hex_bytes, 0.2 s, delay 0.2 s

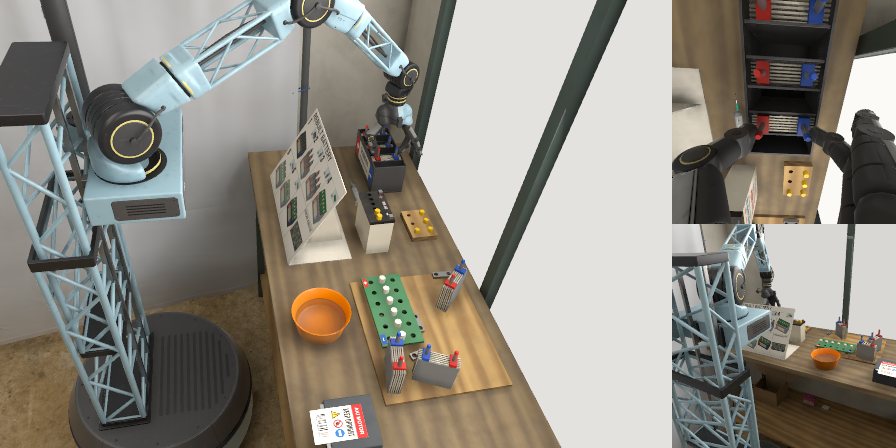R 256 1021 1479, 0 100 0, 98 0 21, 67, tips 0 -47 176, 30 101 175, 0 43 178, -30 100 175. Base. Camera 1168, 5 68 73, 100 -8 0

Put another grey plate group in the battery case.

800800800800800800A3E8006F28278007B3821800975867800800800800800800
